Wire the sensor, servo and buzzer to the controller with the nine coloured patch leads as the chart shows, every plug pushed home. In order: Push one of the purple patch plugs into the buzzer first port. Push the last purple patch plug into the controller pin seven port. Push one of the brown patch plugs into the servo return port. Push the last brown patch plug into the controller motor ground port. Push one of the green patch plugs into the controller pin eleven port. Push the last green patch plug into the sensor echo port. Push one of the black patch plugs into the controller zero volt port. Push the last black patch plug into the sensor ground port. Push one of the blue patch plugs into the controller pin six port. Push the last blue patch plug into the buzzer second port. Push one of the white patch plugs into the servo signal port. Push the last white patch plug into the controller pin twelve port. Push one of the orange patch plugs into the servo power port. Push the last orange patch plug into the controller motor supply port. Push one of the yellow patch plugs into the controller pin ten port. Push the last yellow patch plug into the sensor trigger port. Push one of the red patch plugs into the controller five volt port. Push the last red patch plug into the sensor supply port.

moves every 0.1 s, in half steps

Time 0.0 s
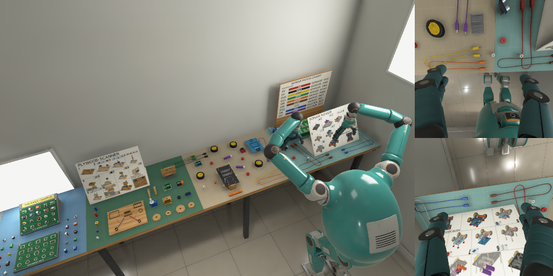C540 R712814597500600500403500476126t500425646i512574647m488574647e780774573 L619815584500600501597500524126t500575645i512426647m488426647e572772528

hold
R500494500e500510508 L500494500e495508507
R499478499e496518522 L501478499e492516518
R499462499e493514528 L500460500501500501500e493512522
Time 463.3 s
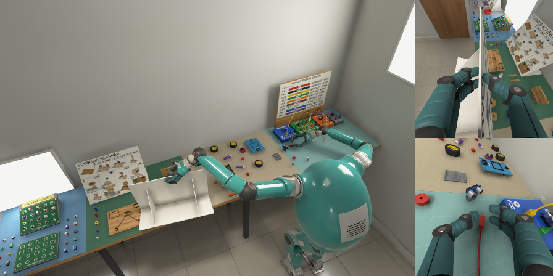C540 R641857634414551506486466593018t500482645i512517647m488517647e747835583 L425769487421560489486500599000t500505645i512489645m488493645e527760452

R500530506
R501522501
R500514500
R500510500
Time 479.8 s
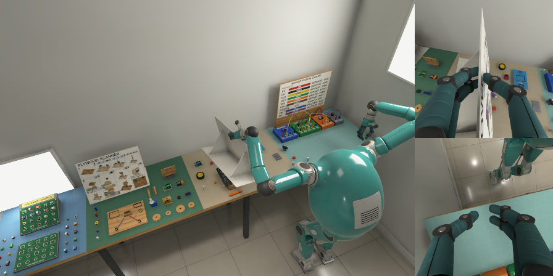C540 R751825602492597476402488484018t500482646i512517646m488517647e792756552 L520769569462560570588500548000t500505645i512489646m488493645e552769463

L581500548499544499500
L580498546501544499500
L578496545501544499500
L576498545500544500500
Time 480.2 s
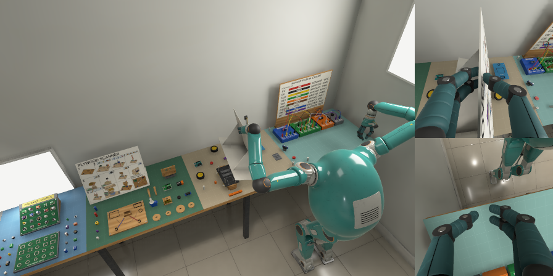C540 R751825602492597476402488484018t500482646i512517646m488517647e792756552 L538769580487561578599500517000t500505645i512489646m488494645e547770469

L576498545500544500500
L574498546501544499500
L576498548501546499500
L577498546500544500500
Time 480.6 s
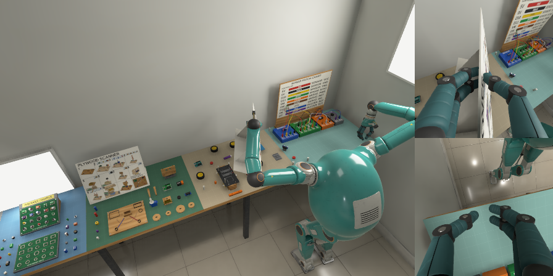C540 R751825601492597476402488484018t500482646i512517646m488517647e792756552 L557769592517561578598499479000t500505645i512489645m488493645e542771480

L578498548500544500500
L581498545500544500500
L586498544500544500500
L590498540501544499500
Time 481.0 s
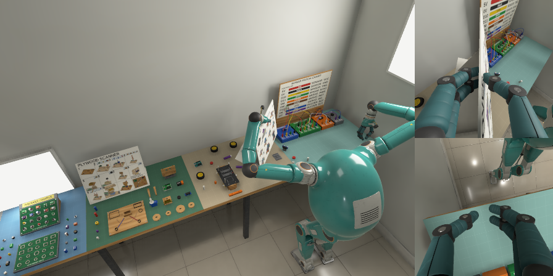C540 R751825602492597476402488484018t500482646i512517646m488517647e792756552 L573769600538561569588499452000t500505645i512489646m488493645e537772498

L592498536501542499500
L595500530500540500500e500498584
L596498529500538500500
L596498529501536499500
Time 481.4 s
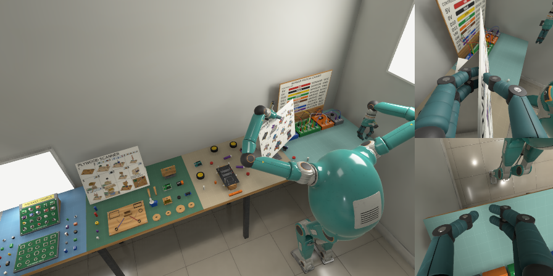C540 R751825601492597476402488484018t500482646i512517646m488517647e792756552 L597769608560561553567499425000t500505645i512489646m488494645e537772516

L596500532501534499500
L595498533501532501500
L595498533501530501500
L595498533500524500500e537494583
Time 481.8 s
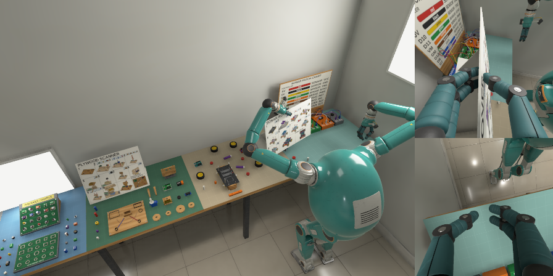C540 R751826602492597476402488484018t500482646i512517646m488517647e792756552 L618769615570561537547500412000t500505645i512489646m488493645e542773537

L596500534500522500500e546488580
L596498534501518499500
L597498533501516499500
L598498530500514500500
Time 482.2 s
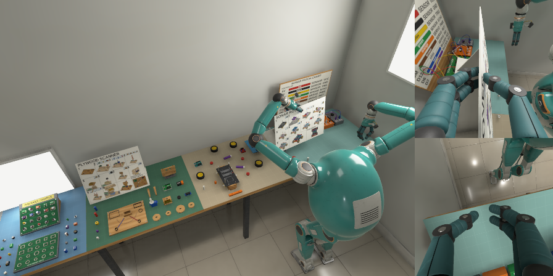C540 R751825602492597476402488484018t500482646i512517646m488517647e792756552 L640769622575561527535500406000t500505645i512489645m488494645e553771555

L596500529500510500500
L598498528501506499500
L598498525e563480546
L595498522e562480538
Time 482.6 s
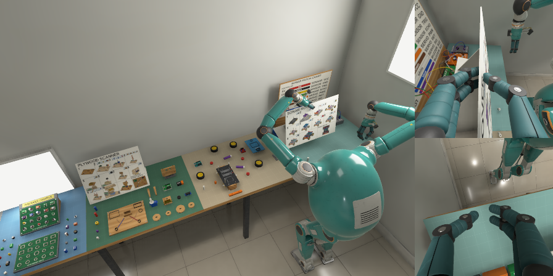C540 R751825602492597476402488484018t500482646i512517646m488517647e792756552 L661769628576561524531500405000t500505645i512489645m488493645e567768567

L595500519500500500500e566482537
L593506516e564484531
L590510513
L583518511
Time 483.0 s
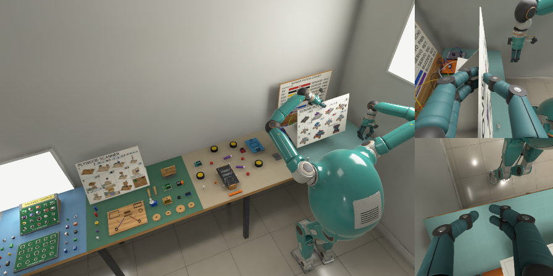C540 R751826602492597476402488484018t500482646i512517646m488517647e793756552 L681771631576561523530499405000t500505645i512489645m488494645e582765575

L579522510
L575528508
L570532506
L566532505
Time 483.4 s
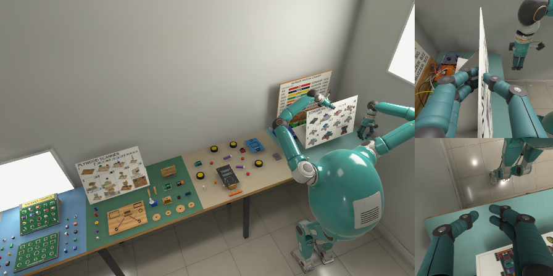C540 R751826602492597476402488484018t500482646i512517646m488517647e792756552 L698777633576561524530499405000t500505645i512489645m488493645e593766579

L562536503
L558538501
L555538501
L550538501
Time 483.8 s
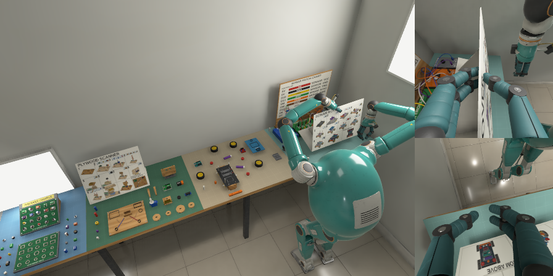C540 R751826602492597476402488484018t500482646i512517646m488517647e792756552 L710786633576561524530499405000t500505645i512489646m488494645e603768582

L547538501
L541534501
L537530499
L530526500
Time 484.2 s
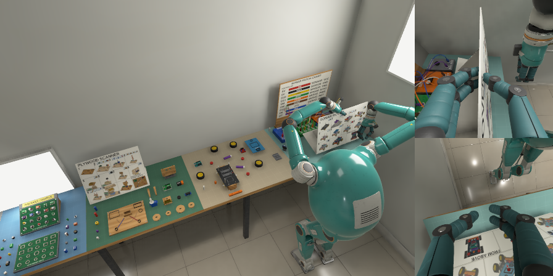C540 R751826602492597476402488484018t500482646i512517646m488517647e792756552 L719793633576560524530499405000t500505645i512489645m488493645e610771584

L523522501
L517516501
L510512499
L506506497
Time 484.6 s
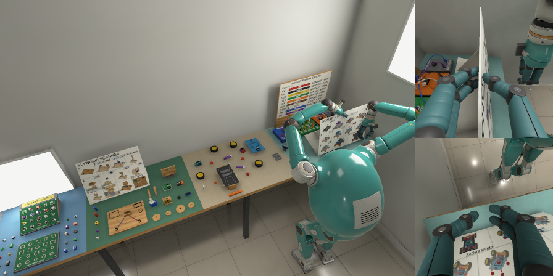C540 R751826602492597476402488484018t500482646i512517646m488517647e792756552 L723797633576560524530499405000t500505645i512489645m488494645e613773585

hold
hold
hold
L493502501500498500500e494492500
